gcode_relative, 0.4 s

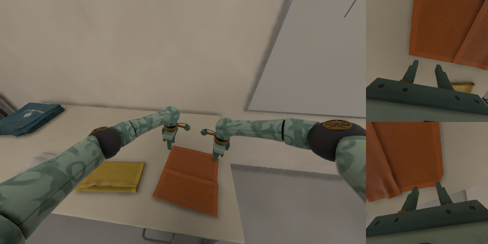R 529 -112 911, 4 4 -100, 99 -14 3, 44. L 569 133 914, -4 4 -100, -99 14 4, 44. Base. Head 7 40. Camera 126 10 1464, 76 9 -64, 12 -99 0

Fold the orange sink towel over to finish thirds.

T1 G91 G1 X29.6 Y20.5 Z3.4 A-2.0 B2.4 C0.1 S43.8
T2 G91 G1 X27.0 Y-7.1 Z2.7 A-2.3 B-1.7 C0.1 S43.6
